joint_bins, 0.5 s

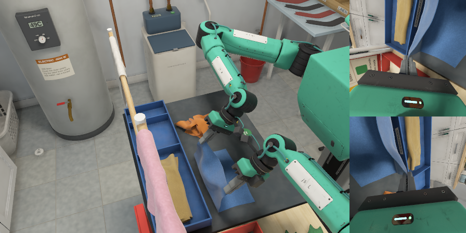R joints 103 33 -98 123 57 -85 3, 574 -83 128, 66 -1 -75, 75 1 66, 2. L joints 100 41 -95 127 55 -84 -1, 570 126 128, 67 -2 -74, -74 0 -67, 2. Torso joints 491. Base. Camera 831 517 923, -17 -68 -71, -95 29 -5

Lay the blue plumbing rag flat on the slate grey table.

123 127 123 153 114 117 152 0 125 129 120 153 113 118 151 0 127 128 128 128
